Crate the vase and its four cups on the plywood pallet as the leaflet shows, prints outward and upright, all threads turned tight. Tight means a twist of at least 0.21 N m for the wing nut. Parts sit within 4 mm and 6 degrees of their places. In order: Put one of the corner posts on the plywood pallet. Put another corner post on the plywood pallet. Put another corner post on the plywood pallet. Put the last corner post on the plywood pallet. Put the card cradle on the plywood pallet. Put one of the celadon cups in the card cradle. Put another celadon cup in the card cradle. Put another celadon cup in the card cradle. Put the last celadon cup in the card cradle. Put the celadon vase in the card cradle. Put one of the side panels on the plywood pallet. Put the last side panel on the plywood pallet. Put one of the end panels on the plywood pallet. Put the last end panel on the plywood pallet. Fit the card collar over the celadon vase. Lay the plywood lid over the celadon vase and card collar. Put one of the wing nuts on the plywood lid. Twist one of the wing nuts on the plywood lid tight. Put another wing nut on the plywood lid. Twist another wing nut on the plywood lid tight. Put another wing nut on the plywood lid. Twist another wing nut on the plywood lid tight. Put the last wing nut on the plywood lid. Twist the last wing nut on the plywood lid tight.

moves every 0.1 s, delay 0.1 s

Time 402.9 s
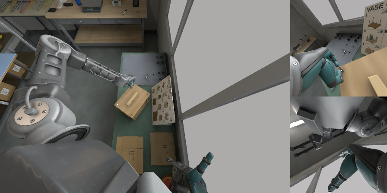C568 R548578224532429562469430436096t515488623i521606624m504606625r487607622e511636127 L473700356500600496480496402006t518468606i518439608m506456574r490460566e408585331 E545569

L501501499500439501500e536519507
L501506498500455501500
L502511499
L500511500500513501500
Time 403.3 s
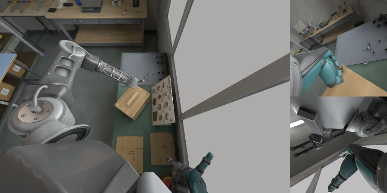C568 R548579224532428562469430435096t515488623i521606624m504606625r487607622e511636127 L473702356503600497550496414006t518468606i518439608m506456574r490460566e419591333 E545569

L500506501500541500500e482491498
L499501502501558500500e471483496
L500500501501563499500
L501499501500564499500
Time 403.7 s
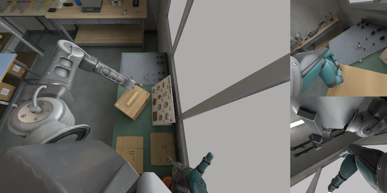C568 R548578224532429562469430436096t515488623i521606624m504606625r487607622e511636127 L473704356500600496506496400006t518468606i518439608m506456574r490460566e413588332 E545569

L501499501500564499500t499499500
L501499501501564499500
L501499500501564499500
L502499501500564499500
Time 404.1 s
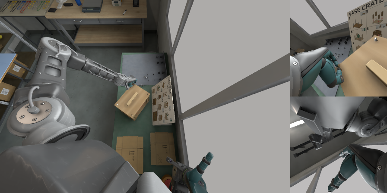C568 R548579224532429562469430436096t515488623i521606624m504606625r487607622e511636127 L474704356497600498426496433006t518468607i518438608m506456574r490460566e403583329 E545569

L502499501500564499500e517504507
L501499500500564499500
L499500500500564500500t498498499
L501499500500564500500
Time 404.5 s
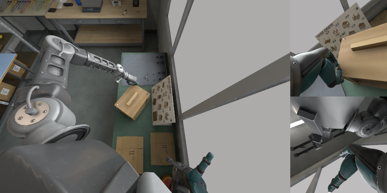C568 R548578224532429562469430436096t515488623i521606624m504606625r487607622e511636127 L474704356497600501404497527006t518468607i518438608m506456574r490460566e412585333 E545569

L501500500500563500500
L501500500500563500500
L501500499500562500500
L500499500500529500500
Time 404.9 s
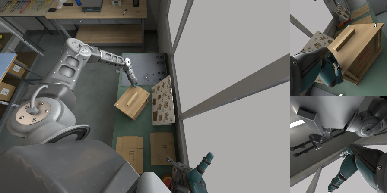C568 R548578224532429562469430436096t515488623i521606624m504606625r487607622e511636127 L474704356499600503460497592005t517467606i518438608m506456574r490460566e430590335 E545569

L500498501499481501500
L498496502499448501500
L499495501499438501500t501500500
L500493501500437500500
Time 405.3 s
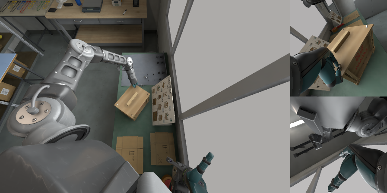C568 R548578224532429562469430436096t515488623i521606624m504606625r487607622e511636127 L474703357498600503436497576005t516467606i518439608m506456574r490460566e419587334 E545569

L500493501500437500500t501501500
L499493500500437500500
L500495499499437499500
L500496499500437499500e494483500
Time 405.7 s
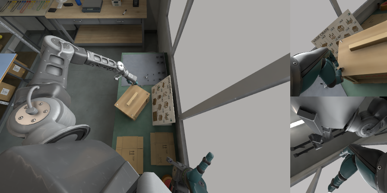C568 R548578224532429562469430436096t515488623i521606624m504606625r487607622e511636127 L474701357496600500400496497005t517468606i518439608m506456574r490460566e404580330 E545569

L500498500500437499500e498493500
L498500499500437501500e495510496
L497502498499437501500
L497501498499438501500
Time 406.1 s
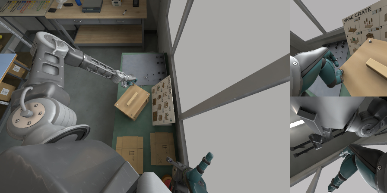C568 R548579224532429562469430436096t515488623i521606624m504606625r487607622e511636127 L474700356499600497440497420006t517468606i518439608m506456574r490460566e403581330 E545569

L500500499500438501500
L500501498500437502500
L501502498500438501500
L502505499500455501500
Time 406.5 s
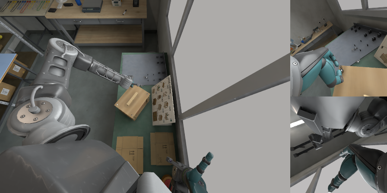C568 R548579224532429562469430436096t515488623i521606624m504606625r487607622e511636127 L473701356502600496524496403006t517468606i518439608m506456574r490460566e415589332 E545569

L501511499t500498500i500502500e520509503
L500511500500512501500t500497499i500503499m500500499
L501506501500540500500t500499500i500501500m499500500
L500501501500556500500t500497499i500503499m500500499
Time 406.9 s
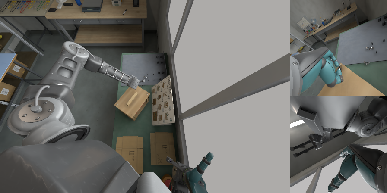C568 R548578224532429562469430436096t515488623i521606624m504606625r487607622e511636127 L473704356502600497537496407003t518466606i518440607m506456574r490460566e416590333 E545569

L500500501501561499500t501492496i502508496m500500497r500500497e469483494
L501499500501561499500t501490495i502510495
L501499500500561499500t500493497i501508496m500500497r500500497e473489491
L501499500500562499500i501507497m500500497r500500497
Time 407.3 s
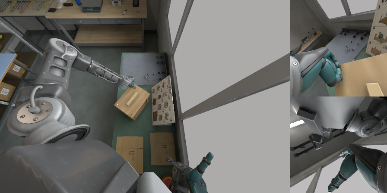C568 R548578224532429562469430436096t515488623i521606624m504606625r487607622e511636127 L473704356498600497456496410000t519463605i519443607m506456571r490460563e405584330 E545569

L501499500500562499500t499496499i501505498m500500497
L502499500501562499500t499498499i501503498m500500497r500500497
L501499500501561499500t498500500i500502499m500500497r500499497e515500507
L501499499500561499500m500500497
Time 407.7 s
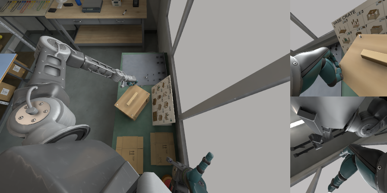C568 R548579224532429562469430436096t515488623i521606624m504606625r487607622e511636127 L474704357497600500403497476000t520463606i518442608m506456567r490460560e406582331 E545569

L500500499500561500500t497501500i500501499m500500499r500499500
L501500499500562500500t497500500i500501499m500500502r500500502
L501501499500561500500t496501500m500500503r500500503
L501501499500556500500m500500504
